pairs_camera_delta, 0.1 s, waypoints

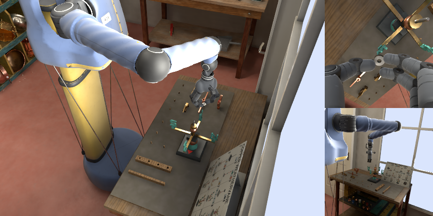R 218 -23 1625, -1 71 71, -96 19 -20, 11, tips 0 -18 158, 15 18 160, -15 12 158. Base. Camera 1413, -3 -70 -72

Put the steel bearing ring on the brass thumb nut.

position x=-50 y=+28 z=-79 rotation rx=-0.1 ry=-3.6 rz=-2.8 grip=-11 thumb thumb_x=+0 thumb_y=+4 thumb_z=-2 index index_x=+0 index_y=-6 index_z=-3 middle middle_x=+0 middle_y=+0 middle_z=+0 | base forward=+0 left=+0 turn_left=+0.0
